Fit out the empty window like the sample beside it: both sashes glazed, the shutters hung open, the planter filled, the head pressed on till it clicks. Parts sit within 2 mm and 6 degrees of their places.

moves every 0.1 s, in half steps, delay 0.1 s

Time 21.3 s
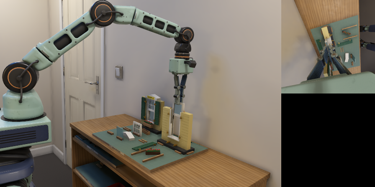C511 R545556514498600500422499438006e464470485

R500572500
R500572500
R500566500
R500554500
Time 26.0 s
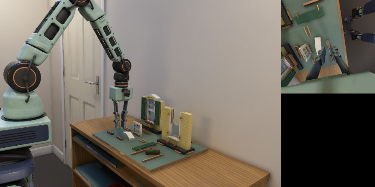C511 R479590529499600500422499438022e439452493

hold
hold
R500500500500500500478
hold
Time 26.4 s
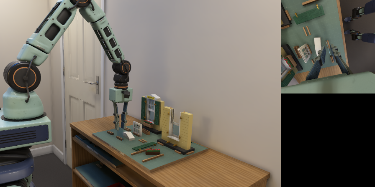C511 R479591529499600500422499438021e439453493

hold
hold
hold
hold
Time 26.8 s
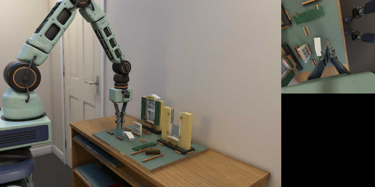C511 R479591529499600500422499438001e439453493

hold
hold
R502480501
R510456506
R525436519
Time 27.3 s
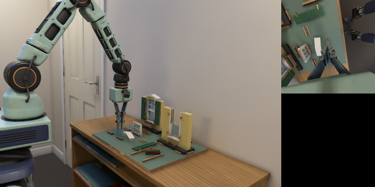C511 R479588529499600500422499438000e437451491

R542426529
R557436540
R562456545
R556476544
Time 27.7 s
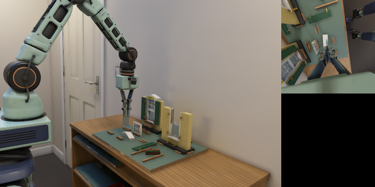C511 R489574536498600500422499438000e438452492

R547488540
R535494533
R524498523
R513506511e513512503
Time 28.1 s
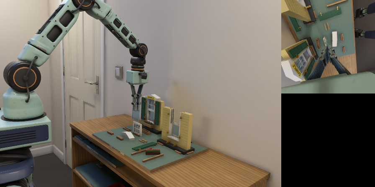C511 R498572545498600500422498438000e443456496

R505510503e510508500
R502510500e506504501
hold
hold
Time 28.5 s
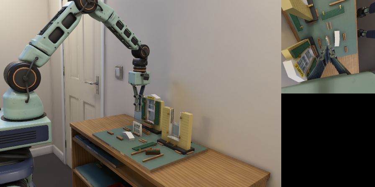C511 R499573545498600500422499438000e444457496

hold
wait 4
R499504502
R499510502
R500512502
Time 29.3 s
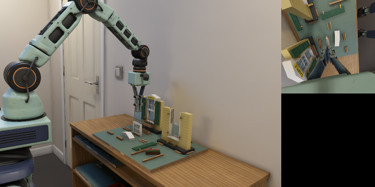C511 R499574546499600500422499438000e444458497

R500510500
R500508500
R500506498
hold
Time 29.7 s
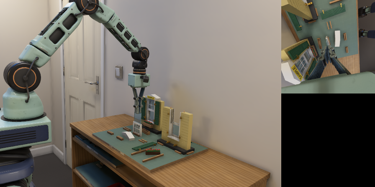C511 R499576546499600500422499438000e445458497

R500500500
hold
hold
R500518500
R500536500
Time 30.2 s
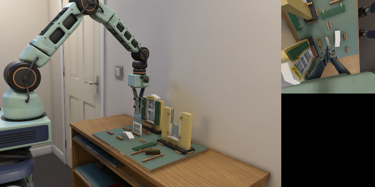C511 R499576546499600500422499438000e445458497

R500546500
R500542500
R500534500
R500522500
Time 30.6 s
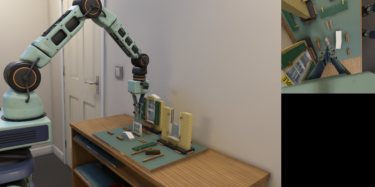C511 R499585546498600500422499438000e448462500

hold
hold
hold
hold
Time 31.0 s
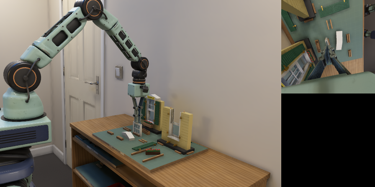C511 R499587546499600500422499438000e449463500

R500500500500500500512
hold
hold
hold
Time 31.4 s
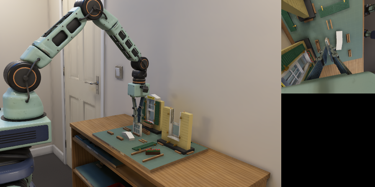C511 R499587546499600500422499438017e449463500

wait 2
R500506500
R500512500
R500514500
R500512500
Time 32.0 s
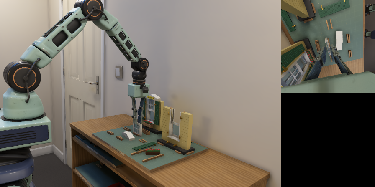C511 R499589546498600500422499438018e449463501

hold
hold
R500500498498502500489
hold
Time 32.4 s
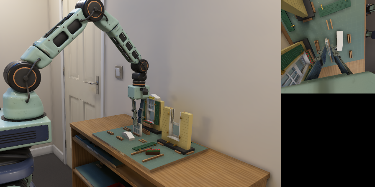C511 R499590546499600500422499438018e450464501

R500500500500500500500
hold
hold
hold
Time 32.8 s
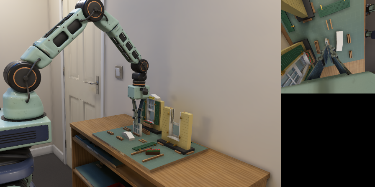C511 R499590546498600500421499438007e450464501

R501476498500500500497
R506450492501500498500
R518424473506500490500
R528408452508500484500
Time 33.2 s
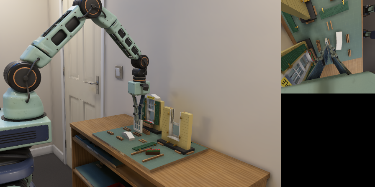C511 R500583544500600501421501438006e448461499

R537398442513500476500
R541398439514500474500
R549396439513500476500
R556402441508500482500
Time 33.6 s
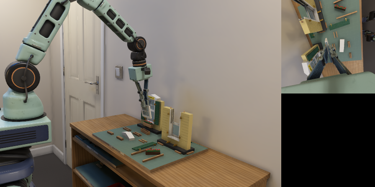C511 R508561532518598511423521439006e435448485

R575414443501500496500
R586432446493500512500
R591458451487500522500
R589480458484500527500e609564517
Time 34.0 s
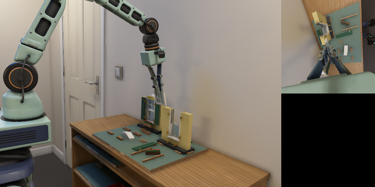C511 R525543519517598510423520439006e434446479

R571498469487500524500
R557506474490502519500
R539510482493500512500
R530510487494500508500
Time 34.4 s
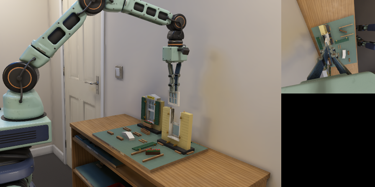C511 R539542513501600502422502438006e455460482

R517512492
R505514497
hold
R500502500
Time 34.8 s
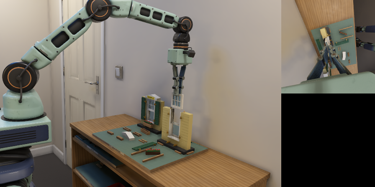C511 R542545511499600500422499438006e461465483

hold
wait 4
R500502502
R500506502
R501510504500500502500
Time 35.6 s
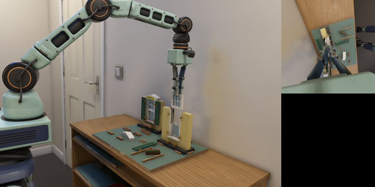C511 R542545512499600500422499438006e461466483

R501510504
R500510502
R500510500500498500500
R500510500
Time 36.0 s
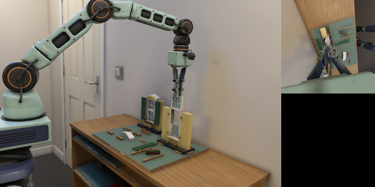C511 R542547512498600500422498438006e462467483

R500510500
R500508500
hold
hold
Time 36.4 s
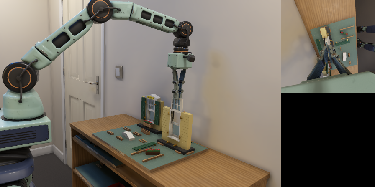C511 R543549512498600500422498437006e462467484

hold
R500518500
R500536500
R500550500
R500552500
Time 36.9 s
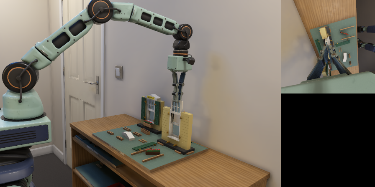C511 R542553512498600500422498437006e463467484

R500544500
R500534502
R500522500
R500514500
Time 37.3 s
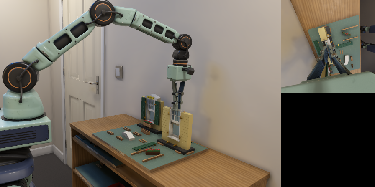C511 R543562512498600500422498437006e464470484

R500506500
hold
hold
R500500500500500500512
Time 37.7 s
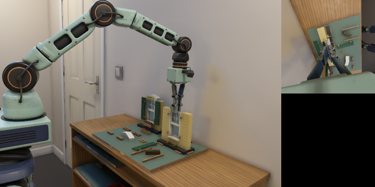C511 R543564512498600500422498437006e464470484

hold
hold
hold
hold
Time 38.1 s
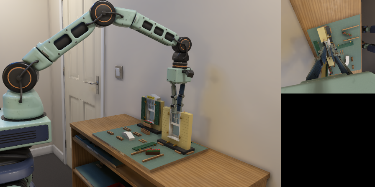C511 R542564512498600500422498437018e464470485

hold
R498484499498496500522
R489468498499488502500
R462460495498470500500
R434464489498450499500
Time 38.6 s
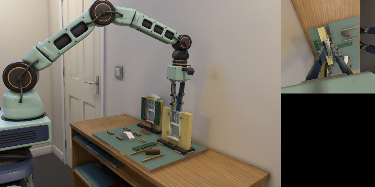C511 R541560512497600499427497432036e461466483

R413480488497436497500
R407502489497428497500
R416532491496424499500
R431556494493426506500
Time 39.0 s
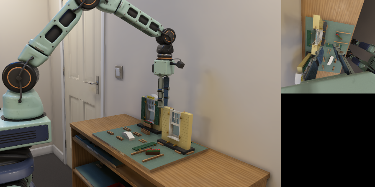C511 R524557509501600497461498408040e449454479

R443578495493426512500
R458586498494428516500e538526497
R469590501493432520500
R482584504495440522500
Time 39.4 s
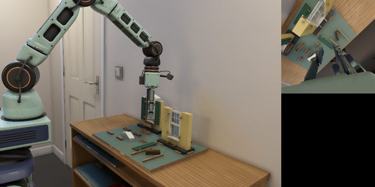C511 R511575508496600492523493403040e453457478

R489572505497448521500
R492556502498458519500
R497540503501468512500
R499530502502474508500
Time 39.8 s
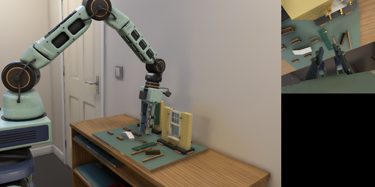C511 R508589509485598486557497418040e463467480

R498522500501484504500
R500516500
hold
hold
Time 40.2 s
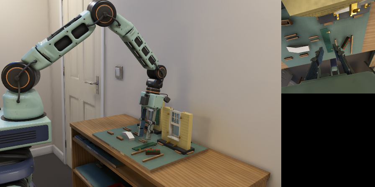C511 R508593509484598485565499424040e465469480

hold
hold
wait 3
R500520500
R500536498500502502500
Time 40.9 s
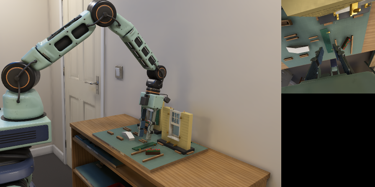C511 R508594509484598485565499424040e465469480

R500542498
R500536500502500500500
R500524500
R500514500
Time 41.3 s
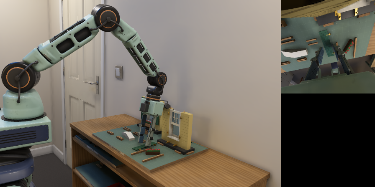C511 R508602509483598486565500424040e468473481

hold
hold
R500502500500500500483
hold
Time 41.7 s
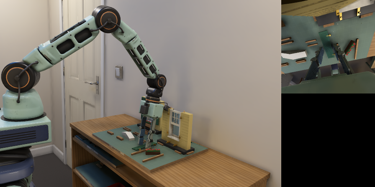C511 R508603509484598486565500424040e469474481

hold
hold
hold
hold
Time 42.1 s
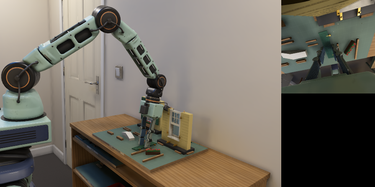C511 R508603509484598486565500424029e469474481

R502502500500500500493
R502502500500500500504
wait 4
R500484500503500495500
R502468500509500487500
R502452501524500472500
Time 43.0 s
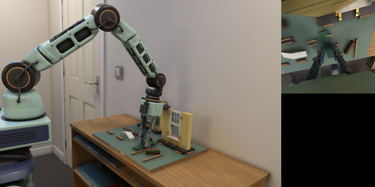C511 R509600509488599489565500424029e466470479

R505446505538498454500
R511442503547498446500
R520446506549498445500
R530452507549498445500
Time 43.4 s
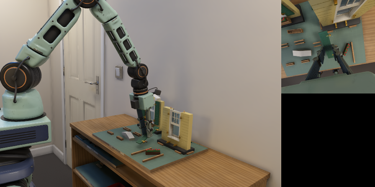C511 R510590510521596516565499424029e452455469

R535458508550498443500e494498415
R538466511552498442500e531528416
R539474515554496444500e567562420
R537482516553496446500e592596420
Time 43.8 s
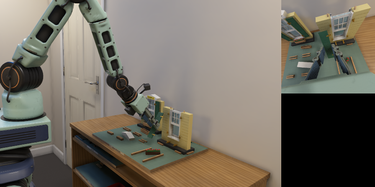C511 R519581512559562551566499425029e454457449

R530488515549496449500e601624422
R521494511539498458500e582620441
R514500509528500471500e559600461
R511504510515500484500e533560482
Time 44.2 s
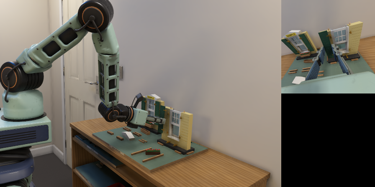C511 R523579514571527565567500426029e468476438

R511506510
hold
hold
hold
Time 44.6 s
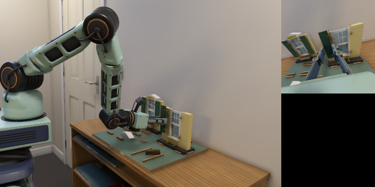C511 R525579516572521566567500426029e472484436

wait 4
R502500501
R505500505
R508502506502500501500
R508502506
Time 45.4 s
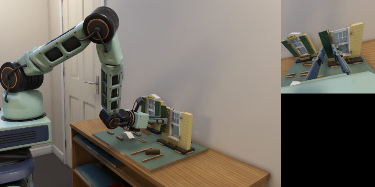C511 R526580516572521566567500426029e472484436

R507500504
R507502504
R505504505
R502508501
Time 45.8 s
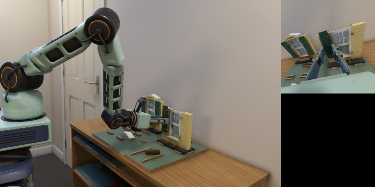C511 R527580518572521566567501426029e473484437

R500508500
R500510498
R500510500
R500510500
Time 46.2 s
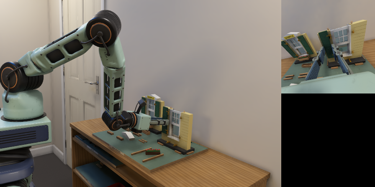C511 R528582518572521566567502426029e475487437

R500506500
R500502500
hold
hold
R500500500500500500511
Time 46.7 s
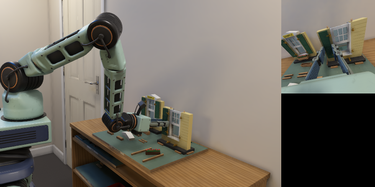C511 R528583518572521566567502426029e475488437

hold
hold
hold
hold
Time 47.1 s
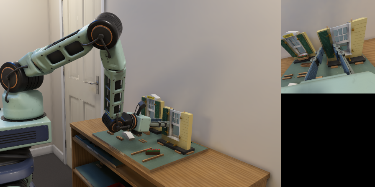C511 R528583518572521566567502426040e475488437

hold
R487488489496500501500
R476472477488498501500e468444493
R486444477469498501500e431398494
R506422484453496503500e395364507
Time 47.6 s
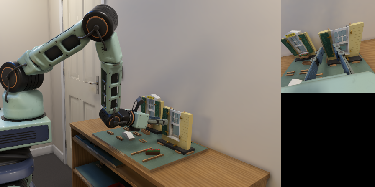C511 R525579515572526565568497426040e472482436

R525404492439492504500e365352530
R538396503431488504500e360370560
R547404515427482503500
R549424525427478505500
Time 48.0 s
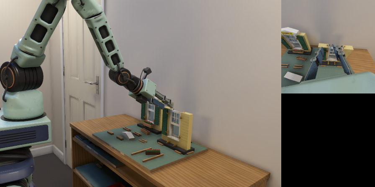C511 R531558514566555550573466441040e445453443

R553452531430476509500
R552472535428472509500
R548504536431468511500
R546532536433466514500
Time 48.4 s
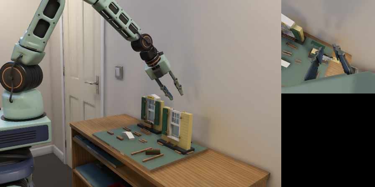C511 R542548521554580527584449482040e438446462

R543566535434464518500
R539588536439462519500
R533606533443462520500
R525614527451464520500
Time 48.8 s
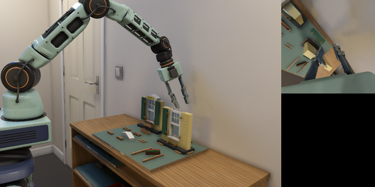C511 R551563530538593499589464529040e459462477

R517604519461470518500
R511588512471476515500
R506568507479482513500
R505554505484486510500
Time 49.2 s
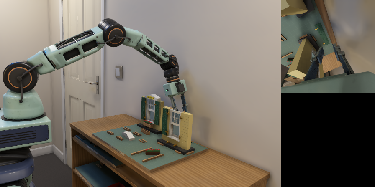C511 R554585534525594479583490555040e474490495

R504542501487486507500
R502532501489488507500
R502522500493494504500
R500516500
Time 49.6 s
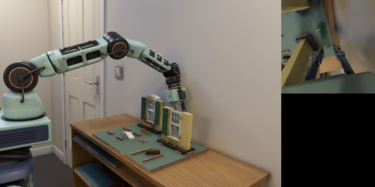C511 R555592534522594473578499562040e475498499

R500508500500500500500
hold
hold
hold
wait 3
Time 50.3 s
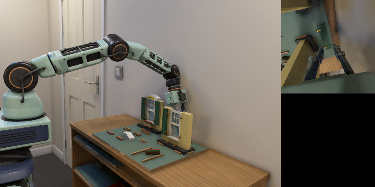C511 R555593534522594473578500562040e476500499

R498520500500500502500
R496538501
R498542500500498502500
R498536500
